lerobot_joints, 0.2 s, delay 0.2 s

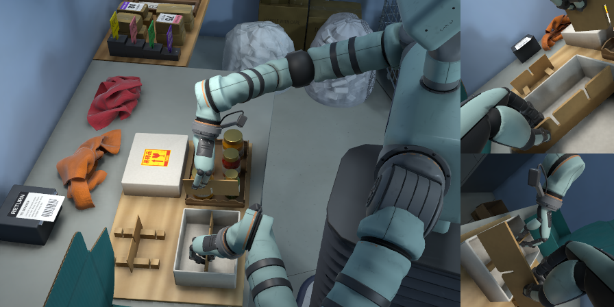R joints 69 12 -48 80 95 -83 -21, 464 137 153, 23 8 -97, -30 95 1, 0, tips 13 32 104, 17 44 105, 3 44 105. L joints 16 65 -35 134 45 -85 106, 400 258 59, 7 -16 -98, -97 -25 -3, 0, tips 13 -34 105, 18 -46 105, 4 -45 106. Torso joints 262. Base. Camera 128 831 1037, 25 -65 -72, -94 -35 -1
{"right_j1.pos": 68.6, "right_j2.pos": 11.6, "right_j3.pos": -47.8, "right_j4.pos": 80.4, "right_j5.pos": 95.3, "right_j6.pos": -83.5, "right_j7.pos": -20.7, "right_grip.pos": 0, "right_thumb_x.pos": 12.7, "right_thumb_y.pos": 32.3, "right_thumb_z.pos": 104.0, "right_index_x.pos": 17.3, "right_index_y.pos": 43.7, "right_index_z.pos": 105.3, "right_middle_x.pos": 3.1, "right_middle_y.pos": 43.6, "right_middle_z.pos": 105.3, "left_j1.pos": 15.8, "left_j2.pos": 65.1, "left_j3.pos": -34.6, "left_j4.pos": 133.5, "left_j5.pos": 44.7, "left_j6.pos": -84.9, "left_j7.pos": 105.7, "left_grip.pos": 0, "left_thumb_x.pos": 12.6, "left_thumb_y.pos": -34.3, "left_thumb_z.pos": 104.7, "left_index_x.pos": 18.2, "left_index_y.pos": -45.6, "left_index_z.pos": 105.2, "left_middle_x.pos": 3.7, "left_middle_y.pos": -45.4, "left_middle_z.pos": 105.7, "t1.pos": 262.0, "forward.pos": 0.0, "left.pos": 0.0, "turn_left.pos": 0.0}

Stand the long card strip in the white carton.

{"right_j1.pos": 70.8, "right_j2.pos": 2.0, "right_j3.pos": -49.4, "right_j4.pos": 68.0, "right_j5.pos": 94.1, "right_j6.pos": -79.9, "right_j7.pos": -24.4, "right_grip.pos": 0, "right_thumb_x.pos": 13.1, "right_thumb_y.pos": 41.3, "right_thumb_z.pos": 101.1, "right_index_x.pos": 16.9, "right_index_y.pos": 37.9, "right_index_z.pos": 103.0, "right_middle_x.pos": 3.4, "right_middle_y.pos": 41.2, "right_middle_z.pos": 104.1, "left_j1.pos": 15.2, "left_j2.pos": 64.6, "left_j3.pos": -34.9, "left_j4.pos": 132.8, "left_j5.pos": 43.3, "left_j6.pos": -83.4, "left_j7.pos": 105.2, "left_grip.pos": 0, "left_thumb_x.pos": 13.6, "left_thumb_y.pos": -44.3, "left_thumb_z.pos": 101.1, "left_index_x.pos": 17.6, "left_index_y.pos": -39.7, "left_index_z.pos": 103.0, "left_middle_x.pos": 3.9, "left_middle_y.pos": -41.5, "left_middle_z.pos": 103.9, "t1.pos": 262.0, "forward.pos": 0.0, "left.pos": 0.0, "turn_left.pos": 0.0}
